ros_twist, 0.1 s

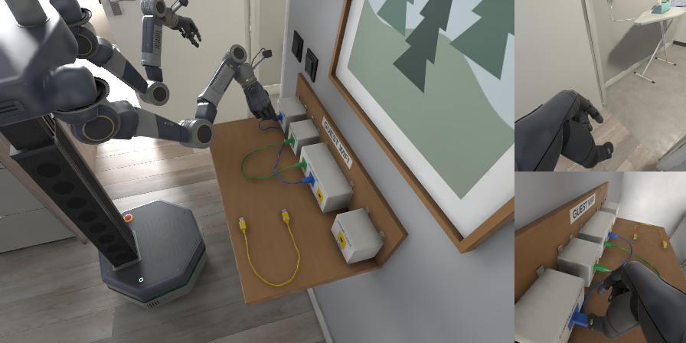R 616 -113 77, 47 -11 -87, -21 -98 1, 20, tips 15 22 124, 15 71 125, 6 44 74, -10 41 65, -21 39 59. L 497 379 151, 40 -24 -88, -50 -87 0, 20, tips 14 -22 124, 15 -71 125, 7 -43 74, -10 -40 66, -22 -39 59. Base. Camera 208 -852 766, 27 58 -77, 91 -42 0

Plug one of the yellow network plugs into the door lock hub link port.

right_twist: {linear: {x: -0.072, y: -0.156, z: 0.022}, angular: {x: 0.01, y: 0.01, z: 0.67}}
right_gripper: {position: 0.020}
right_thumb: {thumb_x: 0.000, thumb_y: 0.000, thumb_z: 0.000}
right_index: {index_x: 0.000, index_y: 0.000, index_z: 0.000}
right_middle: {middle_x: 0.000, middle_y: 0.000, middle_z: 0.000}
right_ring: {ring_x: 0.000, ring_y: -0.010, ring_z: 0.008}
right_little: {little_x: 0.000, little_y: 0.000, little_z: 0.000}
left_twist: {linear: {x: 0.000, y: 0.000, z: 0.000}, angular: {x: 0.00, y: 0.00, z: 0.00}}
left_gripper: {position: 0.020}
left_thumb: {thumb_x: 0.000, thumb_y: 0.000, thumb_z: 0.000}
left_index: {index_x: 0.000, index_y: 0.000, index_z: 0.000}
left_middle: {middle_x: 0.000, middle_y: 0.000, middle_z: 0.000}
left_ring: {ring_x: 0.000, ring_y: 0.000, ring_z: 0.000}
left_little: {little_x: 0.000, little_y: 0.000, little_z: 0.000}
cmd_vel: {linear: {x: 0.000, y: 0.000}, angular: {z: 0.00}}
